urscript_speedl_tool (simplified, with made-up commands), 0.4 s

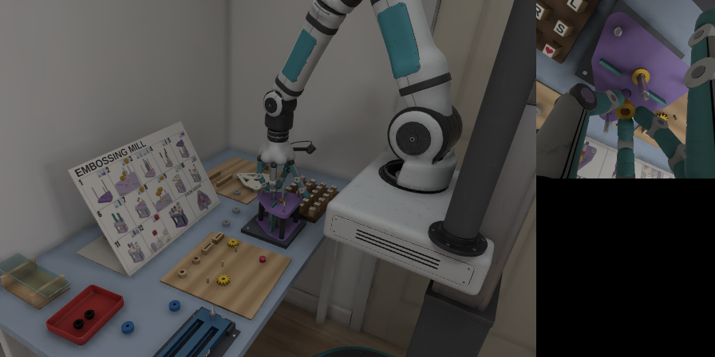R 47 537 978, 0 100 0, -72 0 -69, 17, tips 0 -16 146, 97 -31 142, 10 13 147, -10 14 146, -98 -32 141. Base. Camera 686, 2 46 89, 100 -5 0

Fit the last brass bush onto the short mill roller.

speedl(in_tool([0.002, 0.000, 0.024, 0.00, 0.00, 0.00]), a=5)
rq_move(252)
set_thumb([0.000, 0.000, 0.000])
set_index([0.000, 0.000, 0.000])
set_middle([0.000, 0.000, 0.000])
set_ring([0.000, 0.000, 0.000])
set_little([0.000, 0.000, 0.000])
set_base([0.000, 0.000, 0.000])
